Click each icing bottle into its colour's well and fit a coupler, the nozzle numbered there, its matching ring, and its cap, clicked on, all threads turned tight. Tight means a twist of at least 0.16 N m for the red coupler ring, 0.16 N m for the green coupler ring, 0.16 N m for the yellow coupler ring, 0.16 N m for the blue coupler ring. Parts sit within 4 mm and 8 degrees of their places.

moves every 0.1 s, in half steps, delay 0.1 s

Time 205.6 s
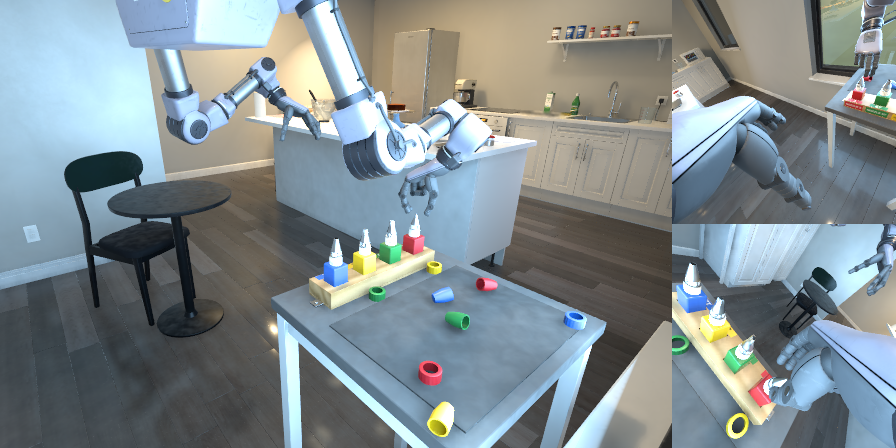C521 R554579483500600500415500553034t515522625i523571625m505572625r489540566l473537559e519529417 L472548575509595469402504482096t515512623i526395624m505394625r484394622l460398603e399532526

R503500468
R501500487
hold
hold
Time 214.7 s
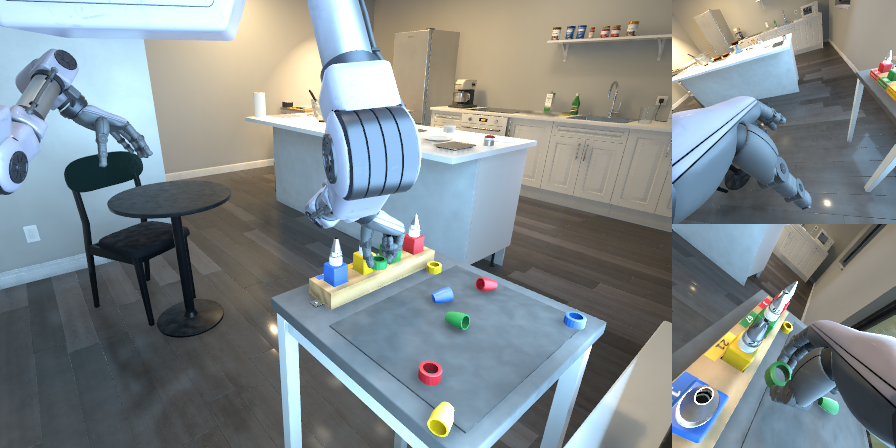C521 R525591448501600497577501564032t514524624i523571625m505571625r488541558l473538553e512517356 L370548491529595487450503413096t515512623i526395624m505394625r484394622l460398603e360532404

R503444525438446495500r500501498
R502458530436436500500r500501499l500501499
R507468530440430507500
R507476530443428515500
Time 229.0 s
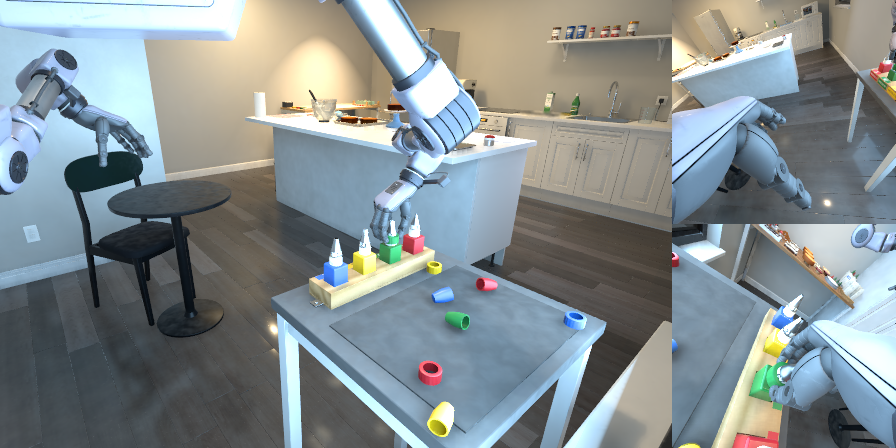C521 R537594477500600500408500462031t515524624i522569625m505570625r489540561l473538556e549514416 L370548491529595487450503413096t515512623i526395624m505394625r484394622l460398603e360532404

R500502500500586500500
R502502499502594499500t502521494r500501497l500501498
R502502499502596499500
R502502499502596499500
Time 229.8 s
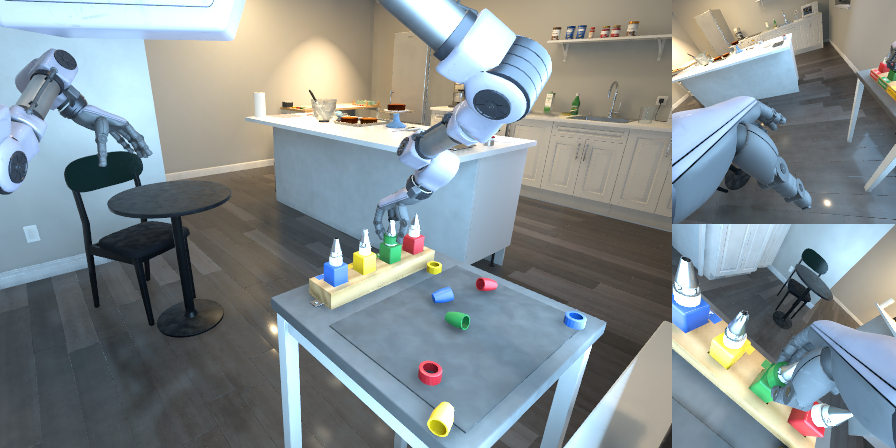C521 R536595476500600499436501577031t511525624i522569625m505571625r488542557l472539551e559502391 L370548491529595487451503413096t515512623i526395624m505394625r484394622l460398603e360532404

R504500500502582499500
R504500500502580499500
R504502500501574497500t510520495i499488497
R499502498501562497500
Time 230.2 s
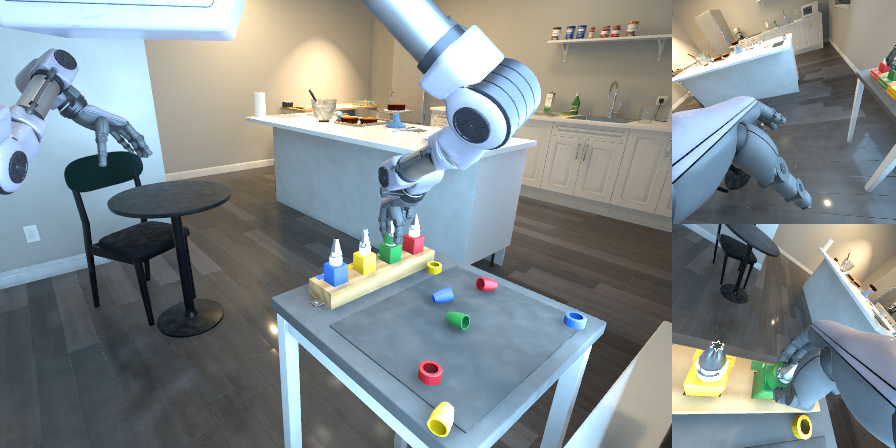C521 R537595477499600500487500599030t509525624i523570625m505569625r488543556l472540551e547511380 L370548491529595487450504413096t515512623i526395624m505394625r484394622l460398603e360532404

R498502496501536497500t513520495i499487497m500490497
R503502497
hold
hold
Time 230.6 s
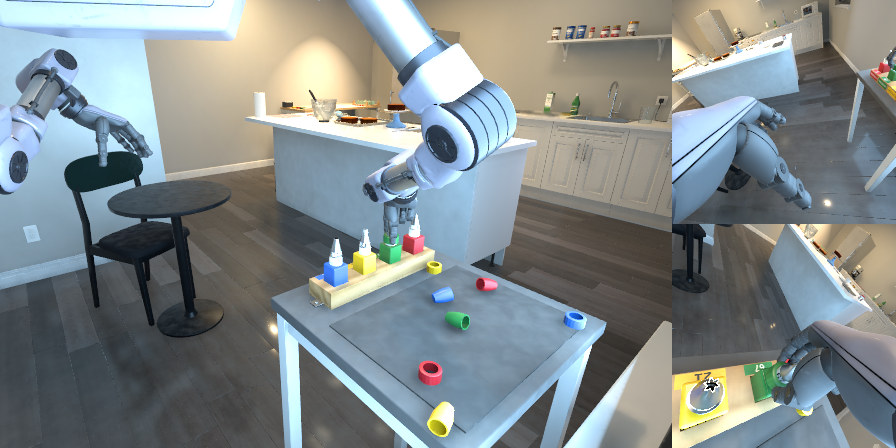C521 R537594477500600500507500600031t513524624i523570625m505569625r488543556l472540551e543514378 L370548491529595487450504413096t515512623i526395624m505394625r484394622l460398603e360532404

Rt506514497i499491498m500494498
Rt501503500i500498500m500499500
Rt500499500i500501500m500501500
hold
Rt500499500i500501500m500501500
Rt500499500
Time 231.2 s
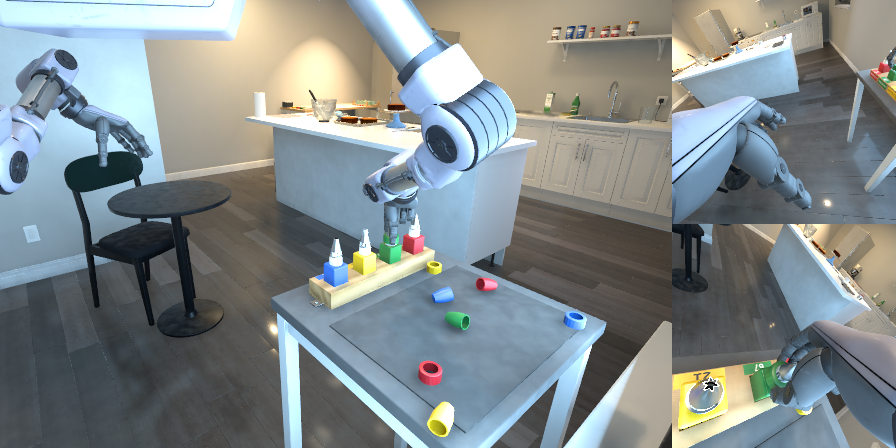C521 R536595477500600500508500600035t513522624i523573626m505572625r488543556l472540551e543514378 L370548491529595487450504413096t515512623i526395624m505394625r484394622l460398603e360532404

Rt500496500i500503500m500503500
Rt501493500i501507500m500507500r500499504l500499503
Rt502493500i501508499m500509499r500498506l500499504
Ri500504500m500505500r500498508l500499505
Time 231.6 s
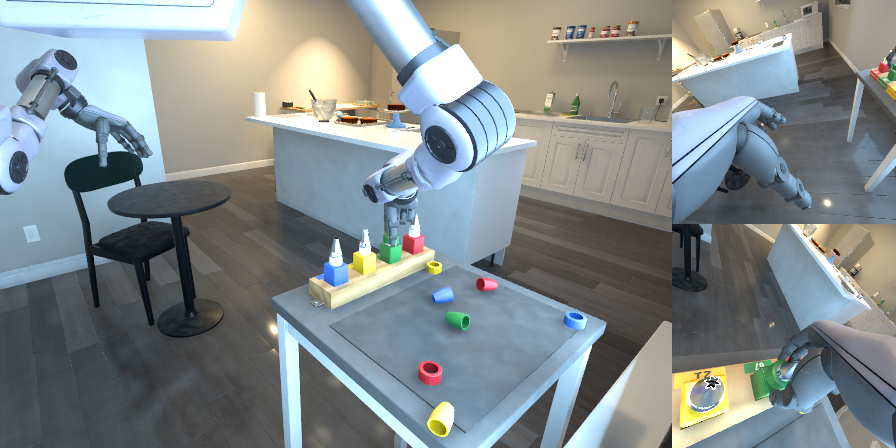C521 R537595476500600500508500600047t513516624i523579626m505578625r488541559l472539553e543514378 L370548491529595487450503413096t515512623i526395624m505394625r484394622l460398603e360532404

Rm500501500l500499505
Ri500499500r500500504l500499504
Ri500499500r500500502l500499503
Rl500499502
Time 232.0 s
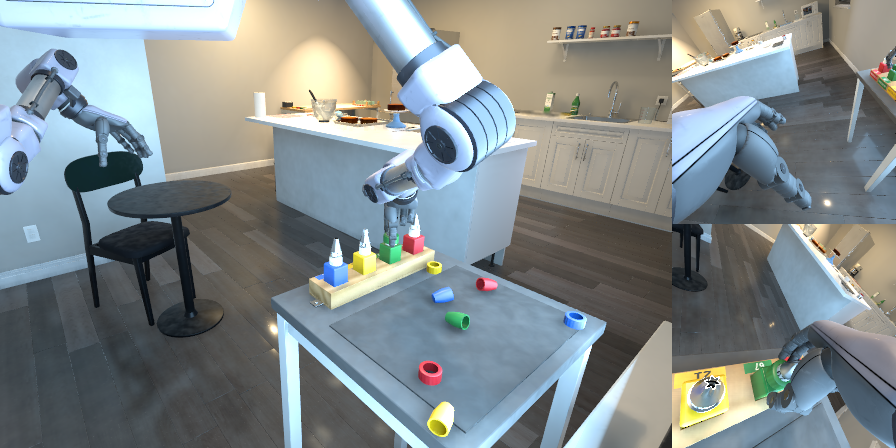C521 R537595477500600500508500600050t514514624i523579625m505579625r489540565l473538559e543514378 L370548491529595487450503413096t515512623i526395624m505394625r484394622l460398603e360532404

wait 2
R500494500
R500476500
R500456500500502500500
R503436501500510500500
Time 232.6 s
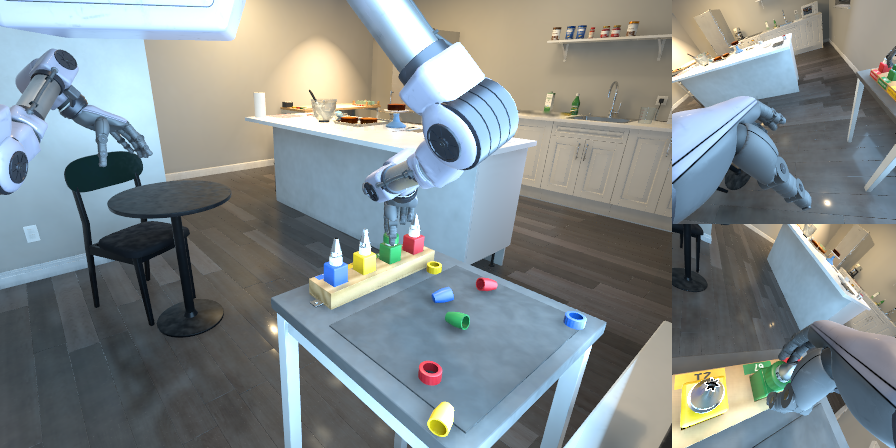C521 R536592477500600500508500600050t514514624i523579626m505579625r489540565l473537559e546511378 L370548491529595487450503413096t515512623i526395624m505394625r484394622l460398603e360532404

R504430500500516500500
R512442501500518500500
R521462504500522500500
R544478506500530500500
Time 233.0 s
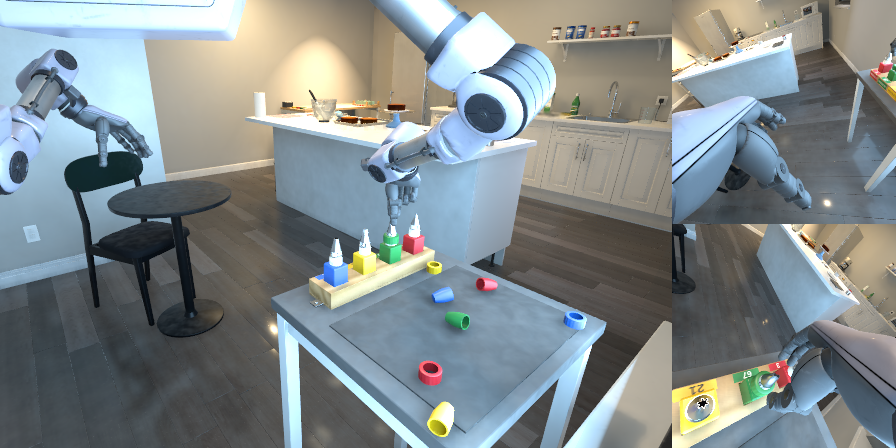C521 R538579477500600500520500598050t514514624i523579626m505579625r489540565l473537559e557500380 L370548491529595487450503413096t515512623i526395624m505394625r484394622l460398603e360532404

R562492507500536500500
R570502510500540500500
R566512510500542500500
R563528509500546500500
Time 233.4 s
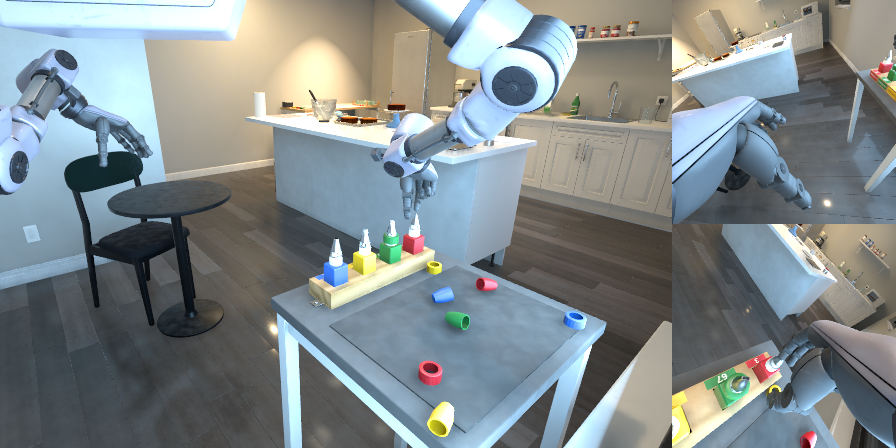C521 R551578479500600500545500589050t514514624i523579626m505579625r489540565l473537559e562496385 L370548491529595487450504413096t515512623i526395624m505394625r484394622l460398603e360532404

R558544507500548500500
R548562505500550500500
R539574504500550500500
R530584504499546498500
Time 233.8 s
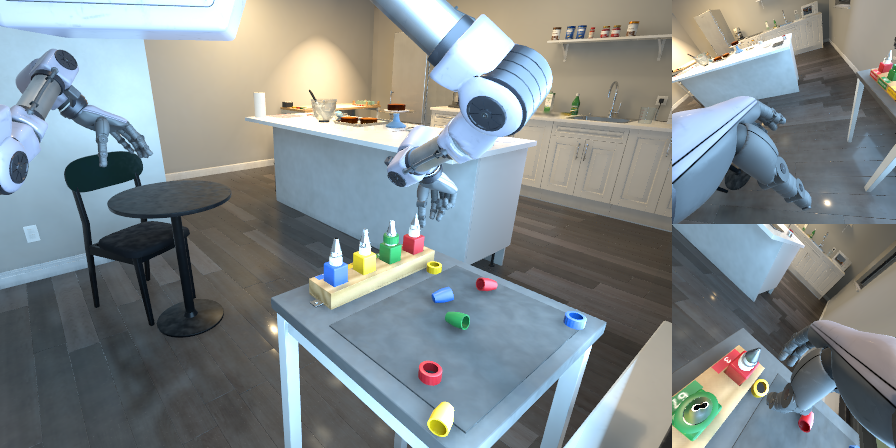C521 R563588480499600500573500568050t514514624i523579626m505579625r489540565l473537559e550511387 L370548491529595487450504413096t515512623i526395624m505394625r484394622l460398603e360532404

R524580505499538498500
R512566503499526498500
R504546500499514498500
R500524500
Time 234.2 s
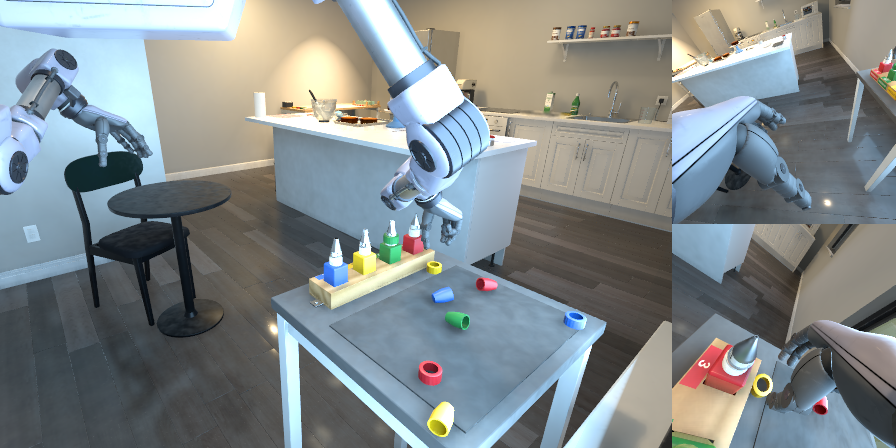C521 R567603481500600500587500549050t514514624i523579626m505579625r489540565l473537559e538522394 L370548491529595487450503413096t515512623i526395624m505394625r484394622l460398603e360532404

R500506500502502499500
hold
R499500498500500500500
R500504500
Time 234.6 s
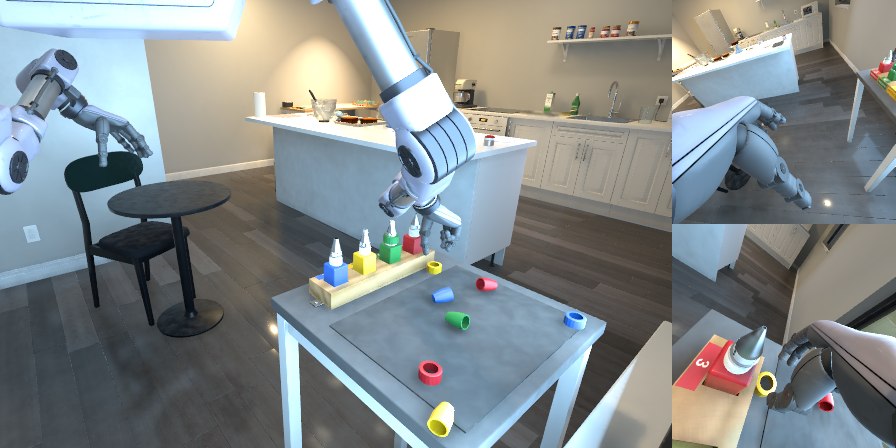C521 R567604481500600500588500547050t514514624i523579626m505579625r489540565l473537559e537523394 L370548491529595487450503413096t515512623i526395624m505394625r484394622l460398603e360532404

R501518502
R501534502
R500546500
R500550500
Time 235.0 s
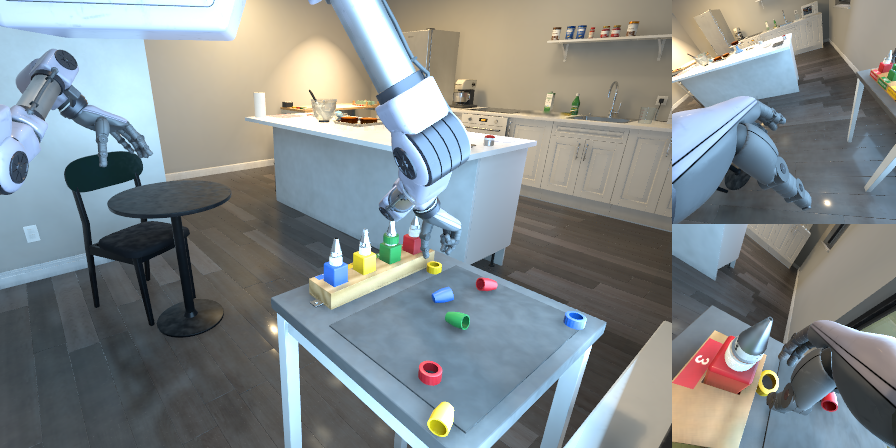C521 R567609481500600500588500547050t514514624i523579626m505579625r489540565l473537559e534525397 L370548491529595487450503413096t515512623i526395624m505394625r484394622l460398603e360532404

R500544500499500498500
R498532501
R500516500
hold
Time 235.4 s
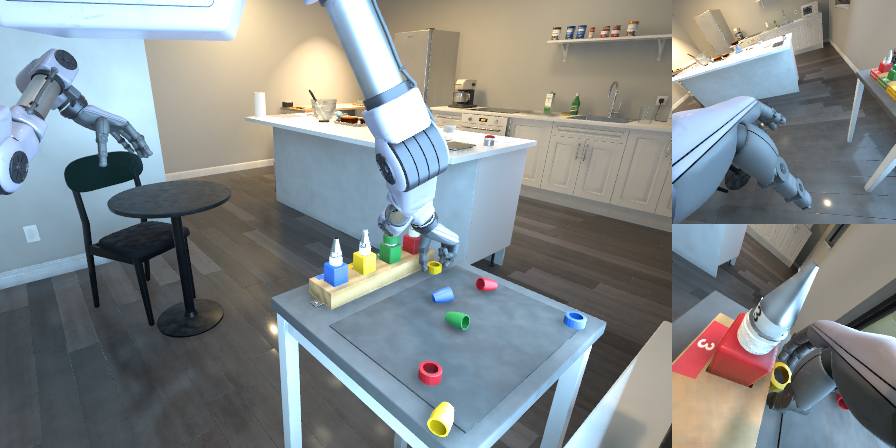C521 R567617481501600499588500547050t514514624i523579626m505579625r489540566l473537559e529528400 L370548491529595487450503413096t515512623i526395624m505394625r484394622l460398603e360532404

R500500500
hold
Rt501503500i500497500m500498500
Rt501505500i500495500m500495500
Ri500495500
Rt500504500i499495500m500495500
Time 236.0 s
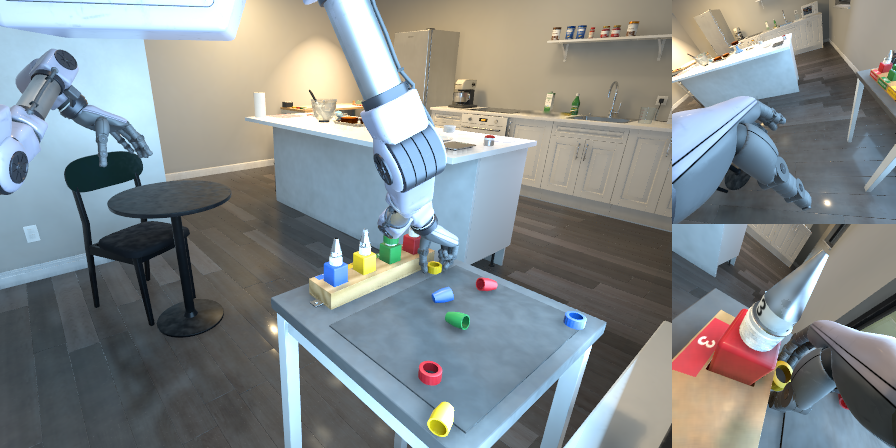C521 R567618481501600499588500547044t515517624i523576626m505576625r489540565l473537559e529528400 L370548491529595487450503413096t515512623i526395624m505394625r484394622l460398603e360532404

Rt500504500i499495500m500495500
Rt500504500i499494500m500495500
Rt500504500i499494500m500495500
Rt500499500i500499500m500495500
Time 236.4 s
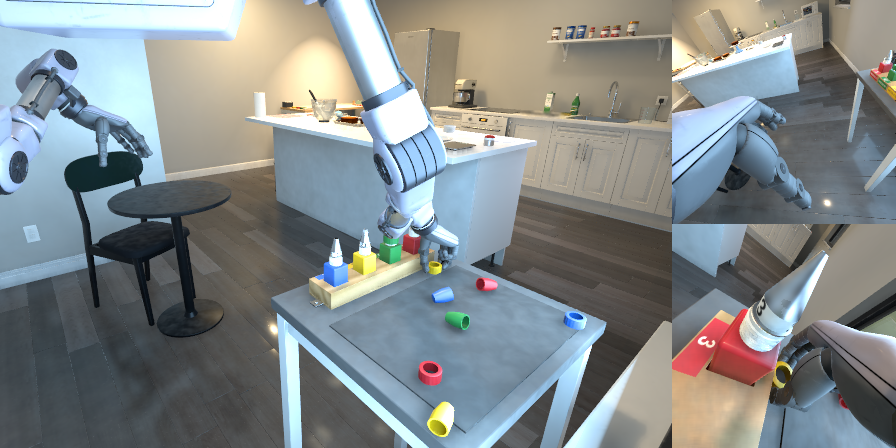C521 R567618481501600499588500547035t515521624i523570626m505570625r489540565l473537559e529528400 L370548491529595487450503413096t515512623i526395624m505394625r484394622l460398603e360532404

Rt500502500i500498500m500499500
Rt501511498i500495499m500497499r500500499l500500499
Rt501517497i499492498m500495498r500500497l500500497
hold
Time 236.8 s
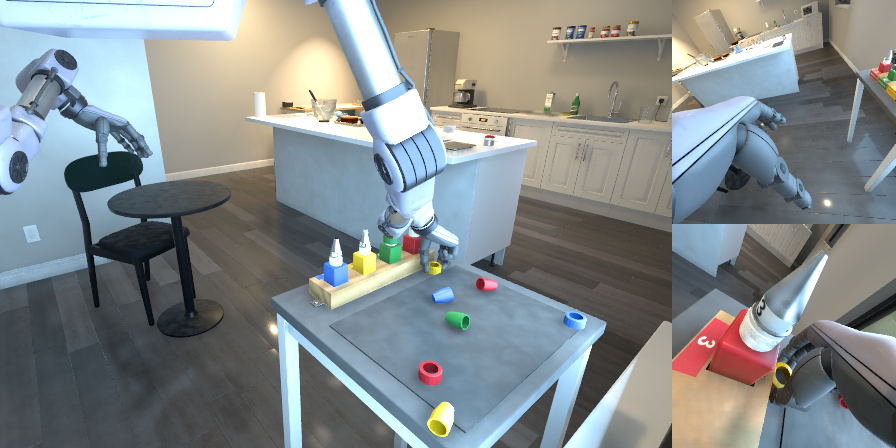C521 R567618481501600499588500547032t515522624i522569626m505569625r489540564l473537558e529528400 L370548491529595487450503413096t515512623i526395624m505394625r484394622l460398603e360532404

R500494500t501516497i499491498m500493498r500500497
R500476500r500500497l500500498
R502454499l500500498
R502426499r500500497l500500498
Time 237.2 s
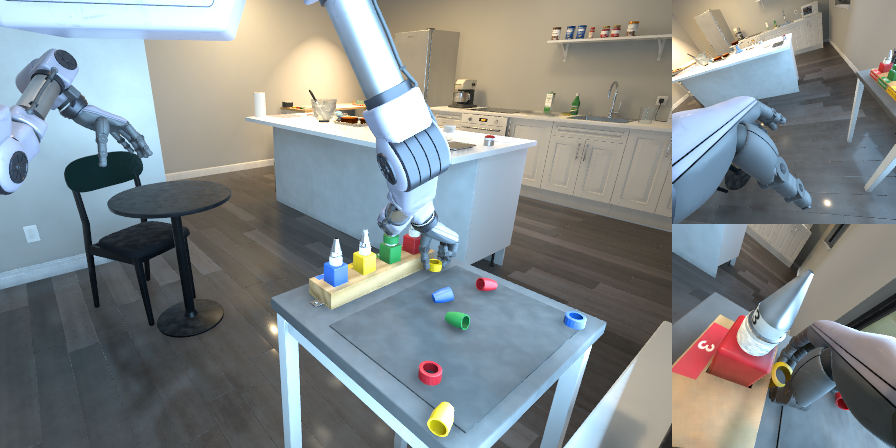C521 R567613481501600499588500547032t515522625i522569626m505569625r489540561l473537555e532526398 L370548491529595487450503413096t515512623i526395624m505394625r484394622l460398603e360532404

R503406501t502516496i499490497m500492497r500501497l500501498
R501392502t502518495i499489497m500491497l500501498
R500392500496496500500t502520495i499488497r500501498l500501498
R496394502485486500500t503522494r500501498l500501498
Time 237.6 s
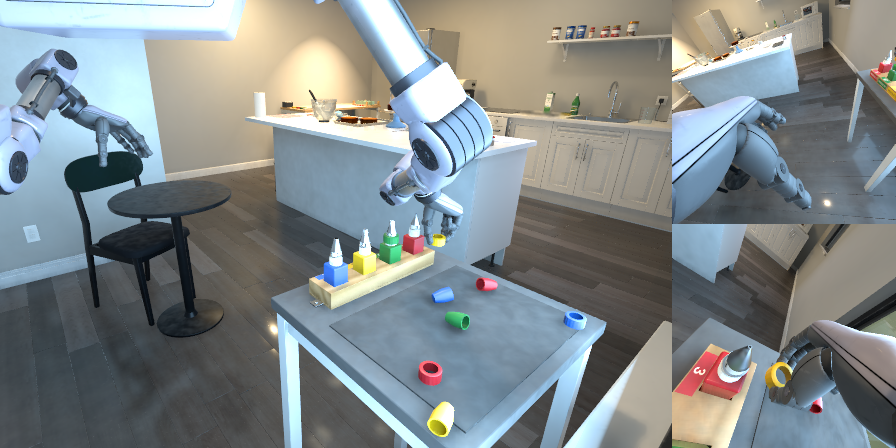C521 R567591481501600499588500548031t515522624i522568625m505568625r488541558l473538553e546516391 L370548491529595487450503413096t515512623i526395624m505394625r484394622l460398603e360532404

R490404502470472501500m500491497
R479418503453454503500r500501499l500501499
R469438499446442507500l500501499
R463456495446434511500
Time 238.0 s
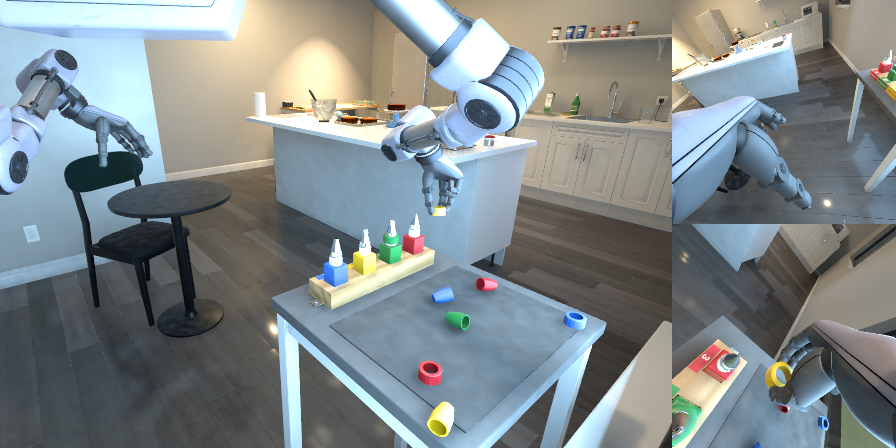C521 R563574480504596471569518570031t515523624i522569626m505568625r488543556l472540551e561501398 L370548491529595487450504413096t515512623i526395624m505394625r484394622l460398603e360532404

R457470491447430515500
R454480490452426519500
R453488488458426523500
R455494487464424527500
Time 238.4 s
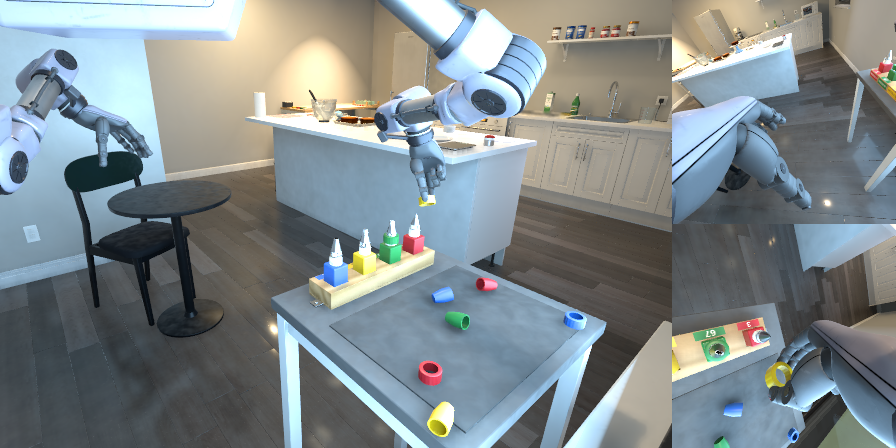C521 R554569476516582445524551583031t515523624i522569626m505568625r488543556l472540551e562500404 L370548491529595487450503413096t515512623i526395624m505394625r484394622l460398603e360532404

R457500487469424529500
R457500487472422530500
R459500486477422532500
R460500485482422534500
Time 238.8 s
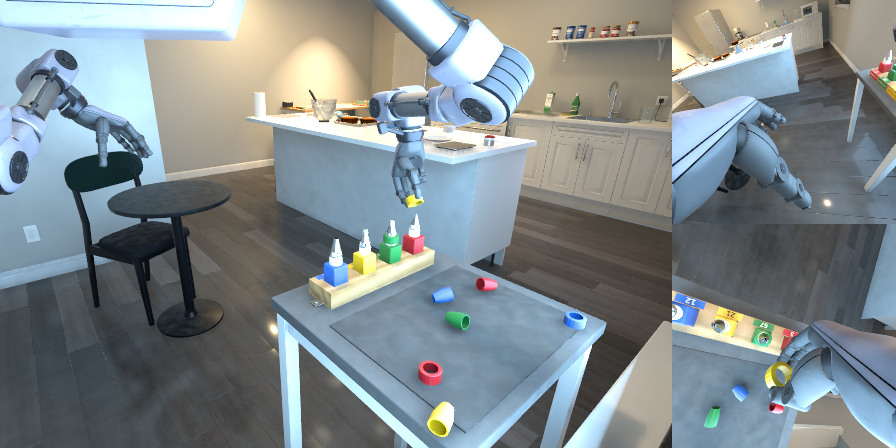C521 R546568473531575442466566568031t515523624i522569626m505568625r488543556l472540551e560503408 L370548491529595487450503413096t515512623i526395624m505394625r484394622l460398603e360532404

R464500483488424536500
R464500483492422536500
R464498483496422539500
R463498481498422540500
